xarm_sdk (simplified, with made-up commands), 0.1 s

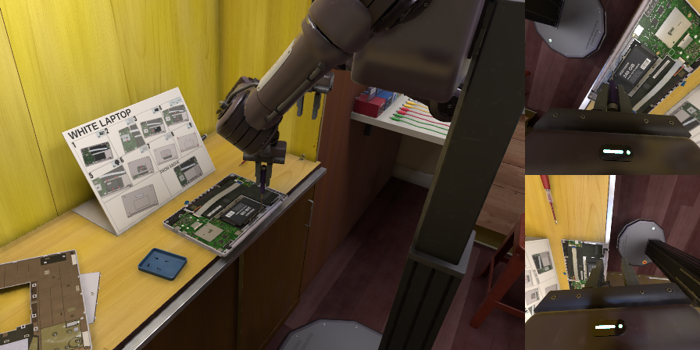R 323 -172 1047, 0 -1 -100, -99 -16 0, 32. L 368 -24 880, 0 0 -100, 90 43 0, 15. Base. Camera -99 800 1501, 42 -73 -54, -85 -52 5
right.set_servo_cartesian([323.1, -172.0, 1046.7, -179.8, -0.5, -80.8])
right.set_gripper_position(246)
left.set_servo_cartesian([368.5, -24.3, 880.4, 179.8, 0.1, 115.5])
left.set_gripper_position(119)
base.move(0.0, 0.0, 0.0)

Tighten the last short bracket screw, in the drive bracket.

right.set_servo_cartesian([322.2, -172.1, 1047.0, -179.8, -0.6, -80.8])
left.set_servo_cartesian([367.9, -24.2, 885.2, 179.8, 0.1, 134.0])
left.set_gripper_position(0)
base.move(-0.1, 0.0, 0.0)
